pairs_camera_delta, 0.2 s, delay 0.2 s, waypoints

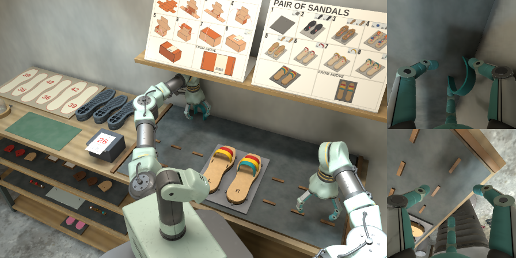R 409 256 1159, 2 76 65, -30 63 -72, 93, tips 0 -55 147, 48 28 147, -47 27 147. L 17 -76 1664, 11 69 71, -23 -68 70, 69, tips 0 46 147, 32 -18 146, -38 -24 147. Base. Camera 1076, -2 -76 -65

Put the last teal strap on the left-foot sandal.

R: position x=+0 y=+0 z=+0 rotation rx=-0.5 ry=+0.6 rz=+0.3 grip=+1 thumb thumb_x=+0 thumb_y=+0 thumb_z=+0 index index_x=+0 index_y=+0 index_z=+0 middle middle_x=+0 middle_y=-1 middle_z=+0 | L: position x=+0 y=+51 z=-75 rotation rx=+5.4 ry=+0.4 rz=-7.6 grip=-15 thumb thumb_x=+0 thumb_y=-5 thumb_z=+0 index index_x=+1 index_y=-1 index_z=+0 middle middle_x=+5 middle_y=+6 middle_z=-1 | base forward=+0 left=+0 turn_left=+0.0
